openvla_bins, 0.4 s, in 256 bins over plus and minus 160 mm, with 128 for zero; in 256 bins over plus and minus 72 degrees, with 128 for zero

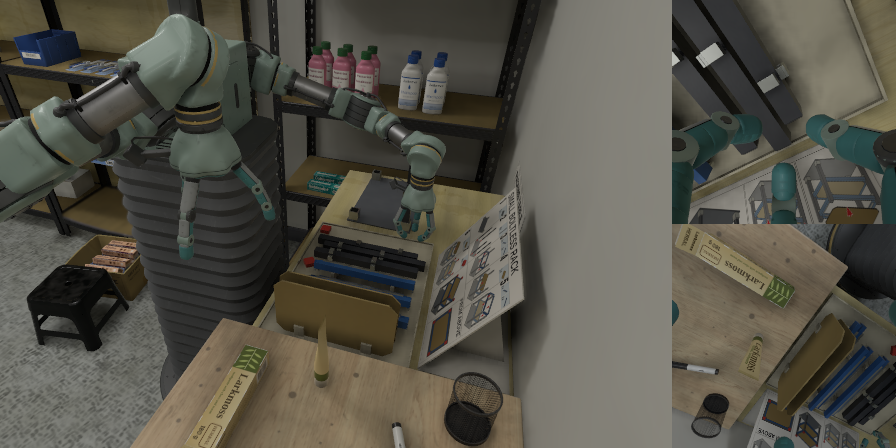R -185 -8 646, -3 82 57, 26 -54 80, 142, tips 0 -82 147, 71 41 147, -71 41 147. L 215 23 1170, -3 82 57, 31 -53 79, 35, tips 0 26 147, 22 -13 147, -22 -13 146. Base. Camera 781, 3 -82 -57

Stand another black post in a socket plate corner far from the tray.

128 128 128 128 128 128 255 128 128 128 128 128 128 128 128 128 123 142 135 128 128 128 63 128 128 128 128 128 128 128 128 128 128 128 128
